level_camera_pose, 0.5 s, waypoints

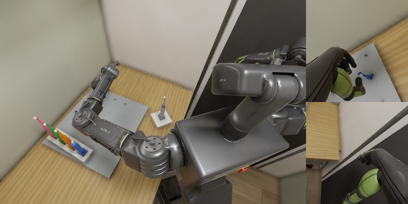R 460 498 538, 0 100 0, -57 0 82, 96, tips 15 -12 123, 21 106 124, 4 106 125, -13 107 122, -28 104 102. L -283 754 627, 0 100 -1, 96 0 -28, 14, tips 17 -26 106, 17 -68 108, 6 -43 74, -10 -40 66, -22 -39 59. Base. Camera 848, 4 81 58, 100 -5 0
R615625384500600500443500582096t500500500i500500500m500500500r500500500l500500500 L429689407500600499596500472014t500500500i500500500m500500500r500500500l500500500 B500500500

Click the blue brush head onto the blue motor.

L429691407500600499596500472007t500495500i500505500
